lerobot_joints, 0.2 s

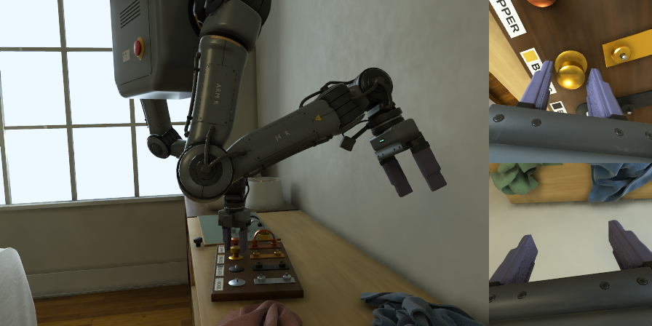R joints -24 5 30 139 -1 -99 0, 285 -480 327, 21 -39 -90, 42 86 -27, 94. L joints 19 32 -66 97 -65 -57 -24, 261 128 61, 0 0 -100, 47 -88 0, 46. Torso joints 604. Base. Camera -396 -874 448, 57 81 -9, 82 -58 -3
{"right_j1.pos": -24.0, "right_j2.pos": 4.8, "right_j3.pos": 30.2, "right_j4.pos": 138.7, "right_j5.pos": -0.8, "right_j6.pos": -98.6, "right_j7.pos": 0.4, "right_grip.pos": 100, "left_j1.pos": 18.9, "left_j2.pos": 31.9, "left_j3.pos": -66.4, "left_j4.pos": 96.7, "left_j5.pos": -65.2, "left_j6.pos": -57.0, "left_j7.pos": -24.1, "left_grip.pos": 49, "t1.pos": 604.0, "forward.pos": 0.0, "left.pos": 0.0, "turn_left.pos": 0.0}

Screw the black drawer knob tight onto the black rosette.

{"right_j1.pos": -24.1, "right_j2.pos": 4.8, "right_j3.pos": 30.1, "right_j4.pos": 138.7, "right_j5.pos": -0.9, "right_j6.pos": -98.6, "right_j7.pos": 0.6, "right_grip.pos": 100, "left_j1.pos": 19.1, "left_j2.pos": 32.8, "left_j3.pos": -63.3, "left_j4.pos": 100.8, "left_j5.pos": -73.5, "left_j6.pos": -57.2, "left_j7.pos": -17.1, "left_grip.pos": 49, "t1.pos": 604.1, "forward.pos": 0.0, "left.pos": 0.1, "turn_left.pos": 0.0}
